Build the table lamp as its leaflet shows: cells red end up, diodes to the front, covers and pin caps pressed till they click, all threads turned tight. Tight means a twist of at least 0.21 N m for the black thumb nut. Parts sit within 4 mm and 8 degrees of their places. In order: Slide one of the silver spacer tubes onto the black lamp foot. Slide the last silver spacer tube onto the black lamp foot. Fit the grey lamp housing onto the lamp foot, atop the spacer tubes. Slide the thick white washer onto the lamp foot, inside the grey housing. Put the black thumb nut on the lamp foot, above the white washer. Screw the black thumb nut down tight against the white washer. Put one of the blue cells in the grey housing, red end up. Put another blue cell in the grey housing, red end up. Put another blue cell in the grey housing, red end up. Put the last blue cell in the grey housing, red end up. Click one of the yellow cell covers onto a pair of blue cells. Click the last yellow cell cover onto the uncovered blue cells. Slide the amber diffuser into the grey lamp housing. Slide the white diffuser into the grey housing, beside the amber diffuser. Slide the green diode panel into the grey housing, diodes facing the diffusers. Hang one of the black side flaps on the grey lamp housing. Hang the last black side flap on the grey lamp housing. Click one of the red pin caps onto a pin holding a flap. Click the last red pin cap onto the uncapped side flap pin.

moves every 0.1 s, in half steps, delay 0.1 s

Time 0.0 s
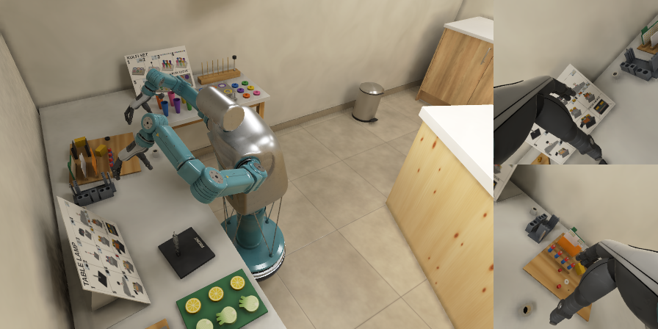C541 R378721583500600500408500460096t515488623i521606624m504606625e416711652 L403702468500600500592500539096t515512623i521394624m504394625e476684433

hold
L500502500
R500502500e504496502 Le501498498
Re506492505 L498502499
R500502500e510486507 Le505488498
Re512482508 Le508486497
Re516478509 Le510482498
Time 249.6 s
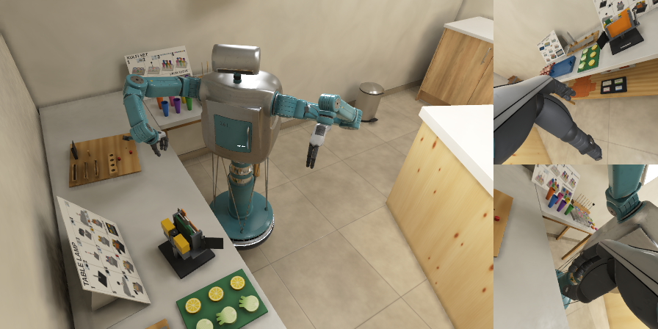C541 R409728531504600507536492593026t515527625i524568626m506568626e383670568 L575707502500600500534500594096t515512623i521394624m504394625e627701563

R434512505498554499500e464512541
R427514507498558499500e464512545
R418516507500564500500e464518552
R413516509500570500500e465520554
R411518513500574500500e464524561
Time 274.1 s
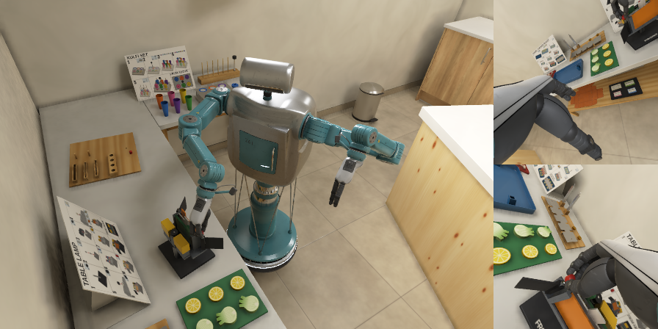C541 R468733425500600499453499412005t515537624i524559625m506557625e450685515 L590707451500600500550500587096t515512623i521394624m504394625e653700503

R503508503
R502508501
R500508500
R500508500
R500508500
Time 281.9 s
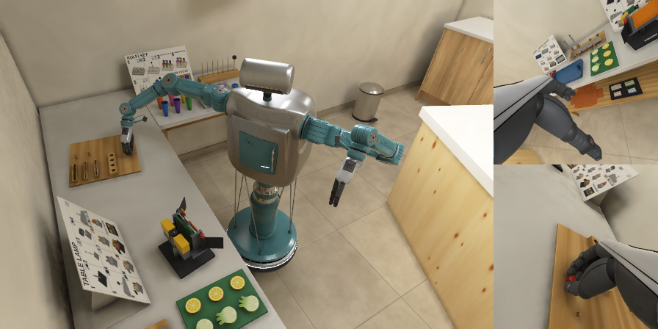C541 R352775588500600500488500401009t515535625i524559625m506560626e413695625 L590707451500600500550500587096t515512623i521394624m504394625e653701502

Ri500495500
Rt500505499i500499500m500497499
Rt501511497i499499499m500494498
R500492500t501509498m500495499
R500480500i499498499
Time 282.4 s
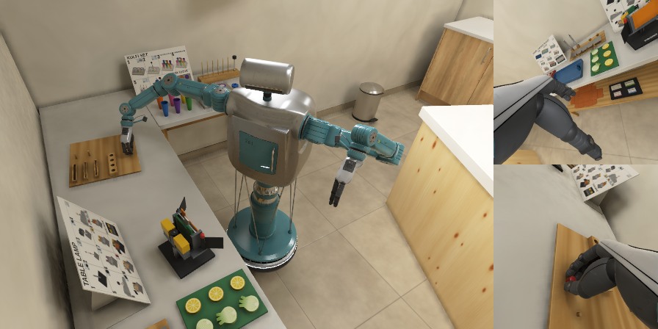C541 R352775588500600500488500401007t516536625i524557625m507559626e413695626 L590707451500600500550500587096t515512623i521394624m504394625e653701502

R499466487499502502500t500507498i499496499m500494498
R498456462499506502500t499508497i499495498m499493497
R495452432500512500500
R496458402500516500500t499509497i500497499
R502464383498518499500
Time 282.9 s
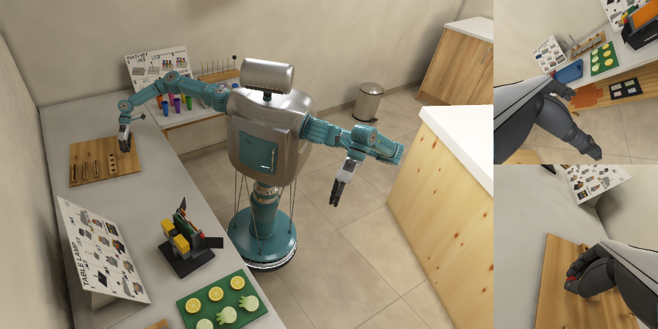C541 R351765578500600500482500402006t515536624i523555624m506559626e414693627 L590707451500600500550500587096t515512623i521394624m504394625e653701502

R514468377498522499500
R532468381500524500500
R550466384500526500500
R563466388498526499500t500511497m500493497
R570466393498526499500t500512496i499497499m500492497
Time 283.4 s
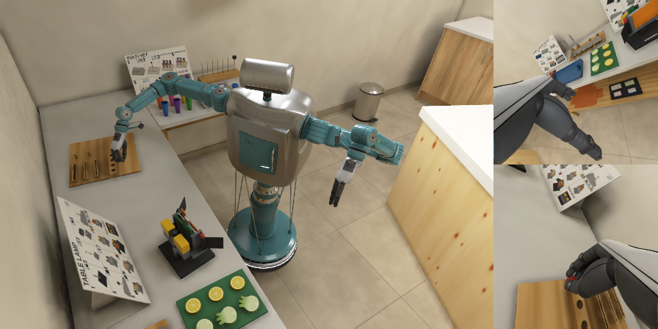C541 R361756543500600500460500408005t516537624i524555625m506559626e411692622 L590707451500600500550500587096t515512623i521394624m504394625e653701502

R576466398498528499500
R581466403498528499500m500492496
R583466403499528502500m500491496e475500443
R584466406500526500500e473496429
R587466408498526499500e474488412
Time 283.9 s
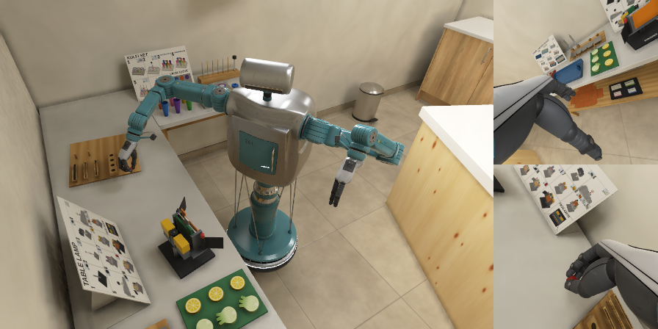C541 R380748519499600500441500419005t516537624i524555625m506559626e405692609 L590706451500600500550500587096t515512623i521394624m504394625e653700503

R589468409500526500500e477492400
R589466409500526500500e484492385
R592468412498528499500e493490374
R594466413498526499500
R592468412500526500500
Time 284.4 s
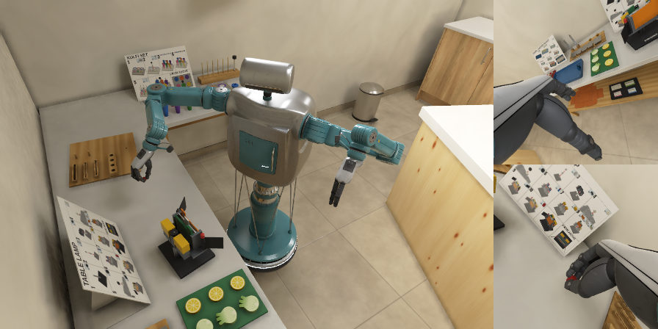C541 R404739495499600499423499436005t516537624i524555625m506559626e402690579 L590707451500600500550500587096t515512623i521394624m504394625e653701502

R593466410501526498500
R593466410500526500500e546478363
R591468414500524500500t498511497e561474369
R588470417500524500500e572478379
R582476425500522500500e575484396
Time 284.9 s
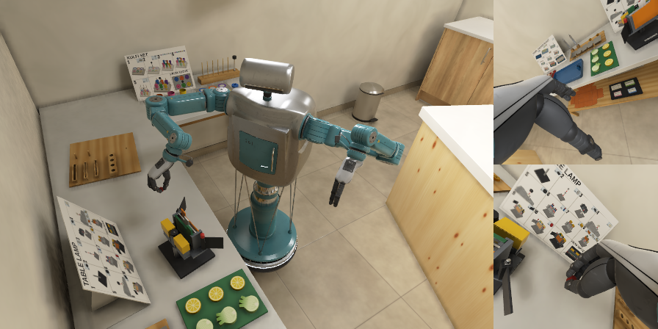C541 R428730472500600500410500456005t515537624i523555625m506559626e415684543 L590706451500600500550500587096t515512623i521394624m504394625e653700502

R572484433500518500500
R554500448500514500500
R535518465497510501500
R519530482
R507530494t499510497i500499500
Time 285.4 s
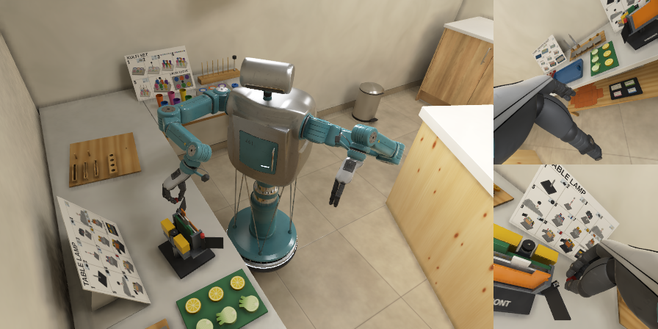C541 R442730457499600500405499469005t515537625i523555625m506559626e428685528 L590707451500600500550500587096t515512623i521394624m504394625e653700502

R501522498500500500500t499508497i500501500m499492496
hold
R500502500i500500499
hold
hold
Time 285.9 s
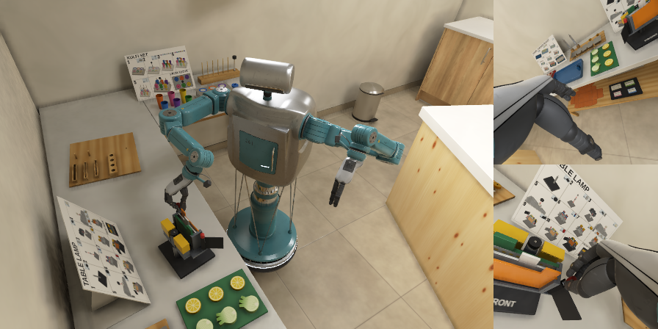C541 R443733457499600500405499469006t515536624i524556624m506559625e428687528 L590707451500600500550500587096t515512623i521394624m504394625e653700502

hold
R499504497
R500506496503500499500
R500508496
R499508497
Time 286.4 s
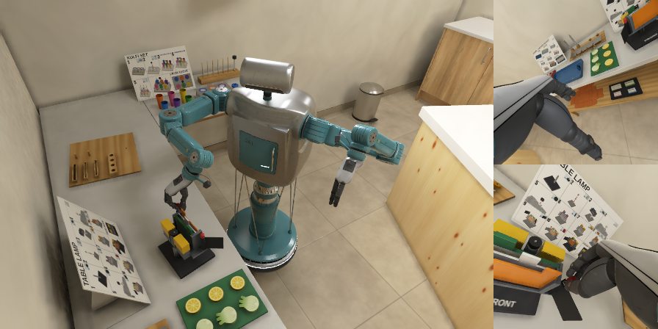C541 R442734456500600501405500469006t515536624i524556624m506559625e429687527 L590707451500600500550500587096t515512623i521394624m504394625e653700502

R500508500
R500508500
R500508500
R500508500
R500508500t498510497
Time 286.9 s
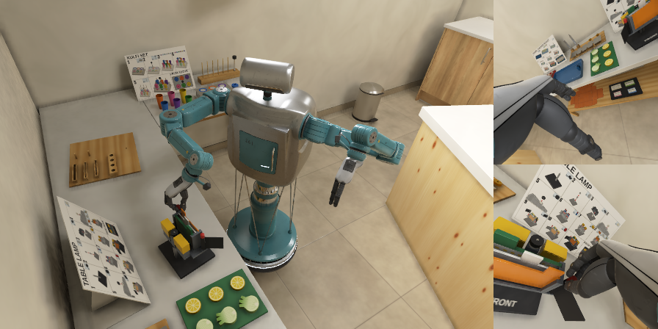C541 R442736456500600501405500469006t515536624i524556624m506558625e429688527 L590707451500600500550500587096t515512623i521394624m504394625e653700502

R500500500t498511496i500499500m500492496
Rt499512496i499497499
hold
hold
hold
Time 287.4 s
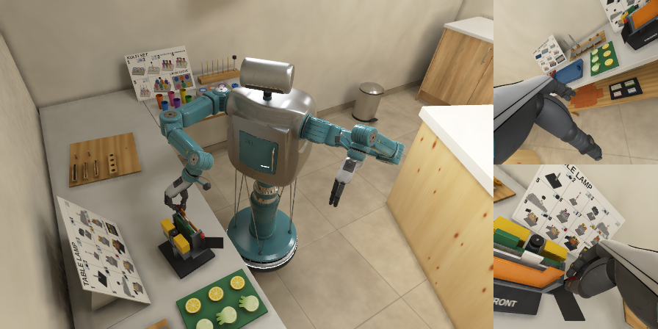C541 R442736456500600501405500469005t515537624i523555624m506559625e429688527 L590707451500600500550500587096t515512623i521394624m504394625e653700502

hold
R499492502t498508497i500499500m500492497
R499486502
R500488500
hold
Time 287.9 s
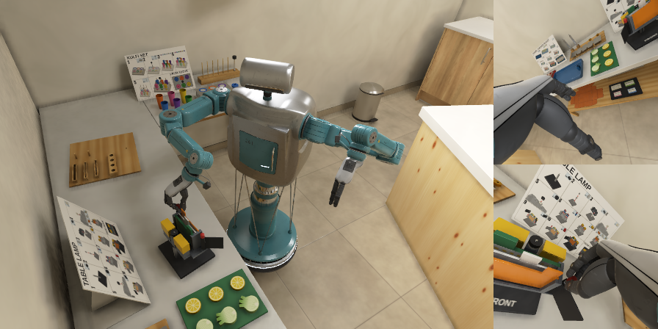C541 R442734457500600501405500469005t515536624i524555624m506559625e429687527 L590707451500600500550500587096t515512623i521394624m504394625e653700502

hold
hold
R500502500
R499504497503500499500
R499506497
R501508498
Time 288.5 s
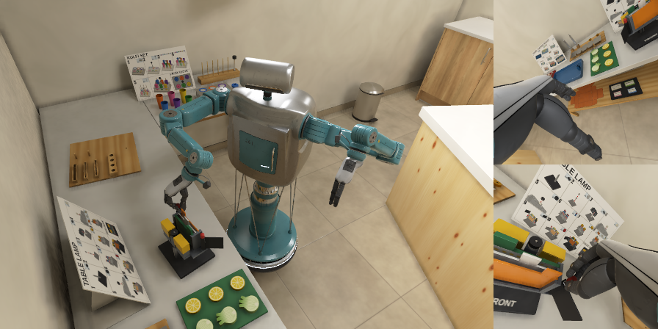C541 R442734456500600502405501469005t515536624i524555624m506559625e429687527 L590707451500600500550500587096t515512623i521394624m504394625e653700502

R500508500
R500508500
R500508500
R500508500
R500500500t499511497i499498499
